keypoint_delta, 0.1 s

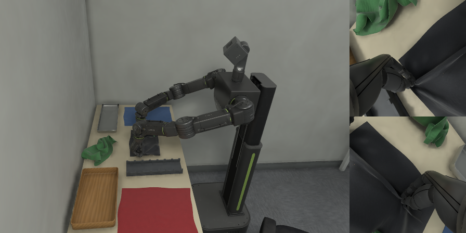R -139 1045 1429, 49 87 7, -86 50 -12, 0, tips 12 36 104, 17 44 106, 2 39 106, -11 38 102, -23 40 92. L -129 1045 1250, 50 86 8, 86 -50 13, 0, tips 13 -37 104, 19 -42 106, 3 -36 104, -10 -38 102, -23 -40 92. Base. Camera 1069, 4 52 85, 100 -7 0

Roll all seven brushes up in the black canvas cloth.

R500500500t501500497i500505499m501509498r499515501l499511501 L500500500t500502498i499495500m499487501r499486500l498488501 B500500500
